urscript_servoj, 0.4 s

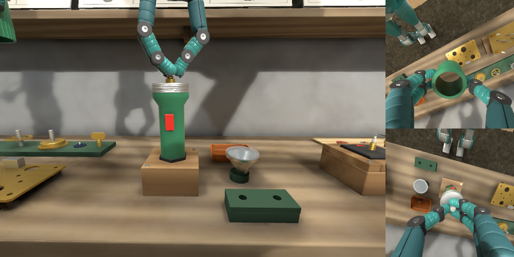R joints 130 40 -74 95 108 -94 -21, 448 27 182, 0 1 -100, -27 96 1, 0, tips 0 -7 145, 12 6 146, -12 8 146. L joints 152 89 -97 118 -58 95 118, 402 239 248, 0 0 -100, 52 85 0, 51, tips 0 35 145, 12 -33 147, -12 -33 147. Torso joints 381. Base. Head 0 14. Camera 188 0 155, 97 0 -24, 0 -100 0
servoj([2.2725, 0.7024, -1.2958, 1.6628, 1.8838, -1.6342, -0.3670]) # right
rq_move(255) # right
set_thumb([0.000, -0.007, 0.145]) # right
set_index([0.012, 0.006, 0.146]) # right
set_middle([-0.012, 0.008, 0.146]) # right
servoj([2.6507, 1.5451, -1.6950, 2.0660, -1.0120, 1.6562, 2.0578]) # left
rq_move(153) # left
set_thumb([0.000, 0.035, 0.145]) # left
set_index([0.012, -0.033, 0.147]) # left
set_middle([-0.012, -0.033, 0.147]) # left
set_torso([0.381])
set_base([0.000, 0.000, 0.0000])
set_head([-0.0010, 0.2435])

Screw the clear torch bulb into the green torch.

servoj([2.3480, 0.7204, -1.3927, 1.6772, 1.9460, -1.5579, 0.5664]) # right
rq_move(254) # right
set_thumb([0.000, 0.003, 0.140]) # right
set_index([0.012, 0.000, 0.143]) # right
set_middle([-0.012, 0.000, 0.143]) # right
rq_move(183) # left
set_thumb([0.000, 0.012, 0.140]) # left
set_index([0.012, -0.015, 0.142]) # left
set_middle([-0.012, -0.015, 0.142]) # left
set_base([0.000, 0.000, 0.0002])
